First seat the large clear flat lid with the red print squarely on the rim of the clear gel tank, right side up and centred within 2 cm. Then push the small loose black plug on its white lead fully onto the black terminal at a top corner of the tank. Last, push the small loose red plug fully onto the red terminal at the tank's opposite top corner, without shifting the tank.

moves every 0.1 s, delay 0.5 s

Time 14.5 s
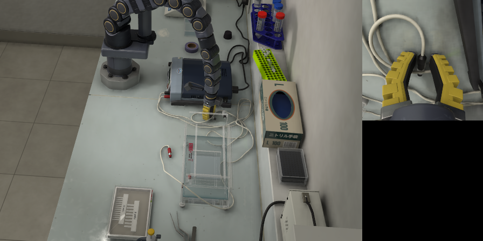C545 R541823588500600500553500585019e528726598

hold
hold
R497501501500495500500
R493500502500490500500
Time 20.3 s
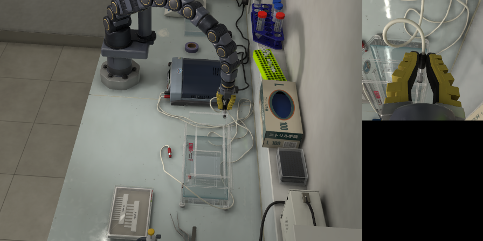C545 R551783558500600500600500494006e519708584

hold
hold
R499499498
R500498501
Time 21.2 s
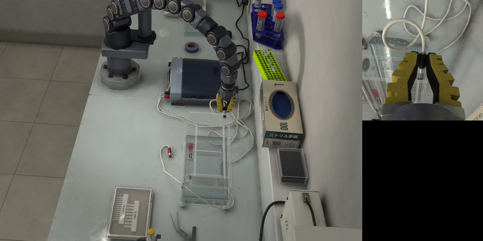C545 R551783556500600500600500494005e519708583

hold
hold
hold
R498493500
R496479501501500500500
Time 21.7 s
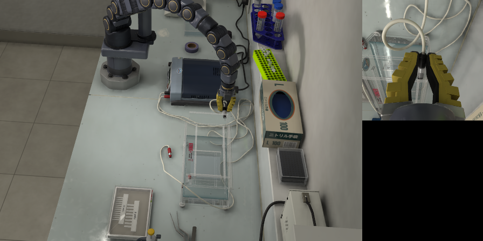C545 R551783556500600500600500494006e519708583

R484477503502499499500
R464487506504498499500
R451497506505497499500
R446502504506496499500
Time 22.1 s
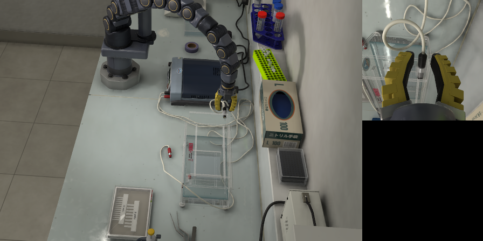C545 R550783556500600500600500494025e519707584

R446503499506496498500
R446502492506496498500
R449505485506495498500
R452511480506495498500
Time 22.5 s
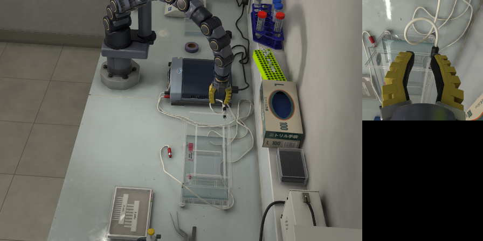C545 R542776557501600503600499495025e513700585

R461521476507496498500
R475534475507496498500
R489544476506495498500
R498549476505496498500
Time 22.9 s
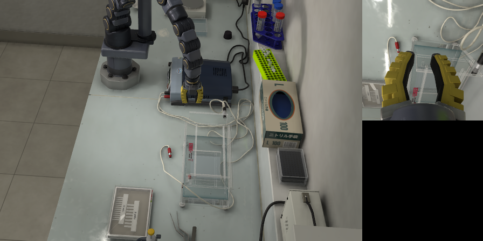C545 R519776556504599512600496501025e497694580

R502548483504497498500
R504544491503498498500
R504538498502498499500
R503530504
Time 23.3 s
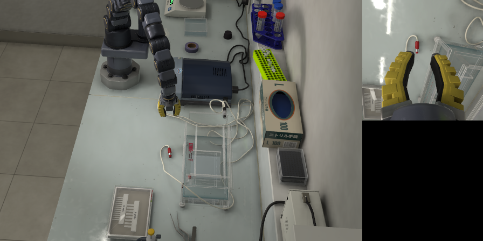C545 R503786546506597523599492508025e485702565

R502520505
R501508502
hold
hold
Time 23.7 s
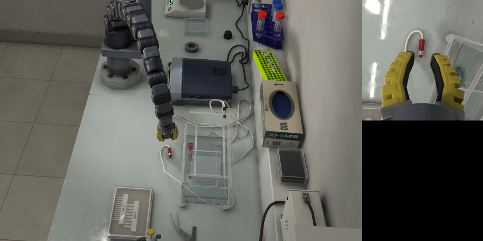C545 R503806539508595530599488512025e486723554

R502509503
R503517506
R502518507
R501515505
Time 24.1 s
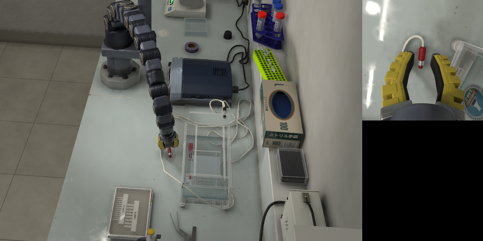C545 R504815540508595531598488513025e487730552

R501509503
hold
R501504501
hold
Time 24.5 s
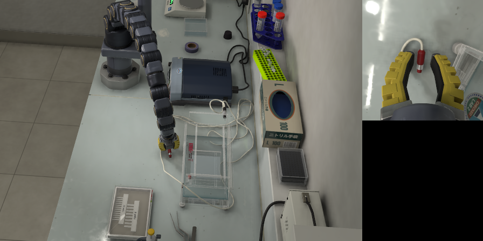C545 R505820542507595531598488513025e489734552

R501504501500501499474
hold
hold
hold
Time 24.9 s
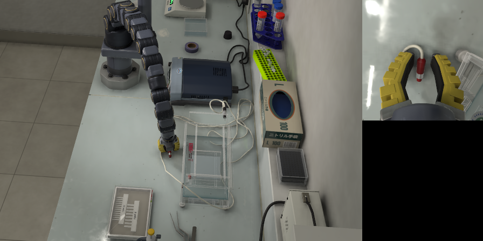C545 R504822542507595531599489513025e489735553

hold
hold
R497494497499494498500
R491484492498488498500
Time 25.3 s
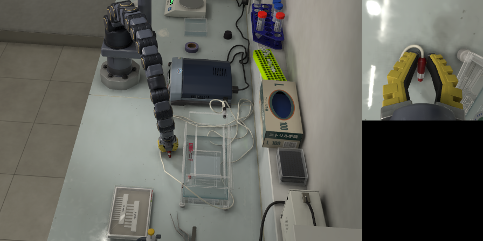C545 R504822542507595530599489512008e489735553

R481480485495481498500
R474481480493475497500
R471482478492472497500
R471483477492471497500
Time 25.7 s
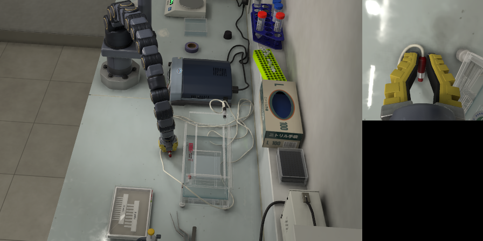C545 R504821542507595530598488516006e488734553

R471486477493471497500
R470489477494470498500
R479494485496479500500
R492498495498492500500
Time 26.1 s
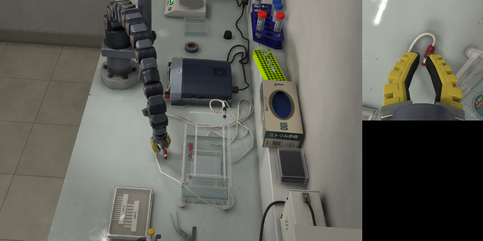C545 R495814535503597524589486544002e484729552

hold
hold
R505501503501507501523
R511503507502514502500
